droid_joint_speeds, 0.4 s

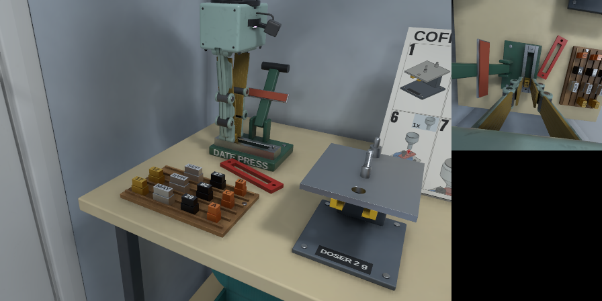R joints 47 60 74 0 46 -47, 686 -693 61, 0 0 -100, -1 100 0, 24. Torso joints 153. Camera 354 -97 324, 45 -79 -42, -86 -51 2

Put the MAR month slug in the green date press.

[0.00, -0.03, 0.00, 0.00, 0.03, 0.00, 0.86, 0.000]
